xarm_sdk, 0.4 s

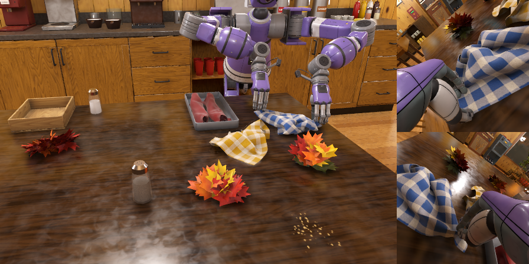R 546 -51 808, 5 -1 -100, 99 -9 5, 0, tips 15 48 121, 21 56 125, 4 51 123, -13 50 122. L 580 156 768, 6 0 -100, -99 10 -6, 31, tips 15 -24 124, 21 -70 125, 4 -70 125, -13 -70 122. Base. Camera 1686 -321 1258, -90 1 -44, 2 100 0
right.set_servo_cartesian([545.9, -51.3, 808.3, 176.8, 0.2, 84.6])
right.set_gripper_position(0)
right.move_thumb(15.2, 48.3, 120.7)
right.move_index(20.9, 56.5, 125.5)
right.move_middle(4.0, 51.3, 123.2)
right.move_ring(-12.7, 50.3, 121.5)
left.set_servo_cartesian([580.3, 156.2, 767.6, -176.7, 0.3, -95.9])
left.set_gripper_position(276)
left.move_thumb(15.1, -23.7, 124.2)
left.move_index(20.9, -69.8, 125.3)
left.move_middle(4.1, -69.8, 125.1)
left.move_ring(-12.6, -70.0, 122.0)
base.move(0.0, 0.0, 0.0)

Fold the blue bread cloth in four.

right.move_thumb(17.0, 57.6, 116.2)
right.move_index(20.0, 44.4, 120.2)
right.move_middle(4.1, 50.1, 122.7)
right.move_ring(-12.7, 50.3, 121.6)
left.set_servo_cartesian([580.4, 155.8, 762.6, -176.8, 0.2, -96.0])
left.set_gripper_position(245)
left.move_thumb(15.7, -28.0, 124.6)
left.move_index(20.9, -67.8, 125.3)
left.move_middle(4.1, -68.8, 125.1)
left.move_ring(-12.6, -66.0, 122.0)
